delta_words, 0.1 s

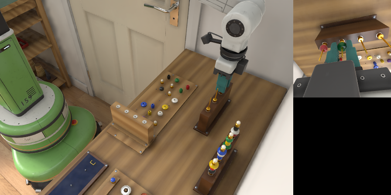R 220 566 549, 0 100 0, -60 0 -80, 20. Base. Camera 688, -2 75 67, 100 3 0

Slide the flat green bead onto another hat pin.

R down 12 away 1 tipaway 0 close 20
